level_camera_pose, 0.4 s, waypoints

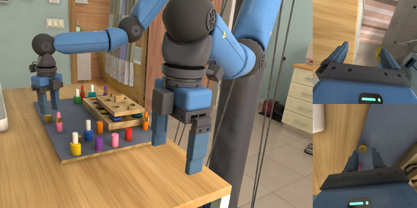R -359 344 881, 1 100 0, 46 -1 89, 40. L 48 224 407, 0 100 0, 53 0 -85, 94. Base. Camera 409, 2 32 95, 100 -7 0
R410586470501600500546499589040 L512556352500600500553500415094 B500500500

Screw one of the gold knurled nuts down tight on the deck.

R409588470500600500547500588040
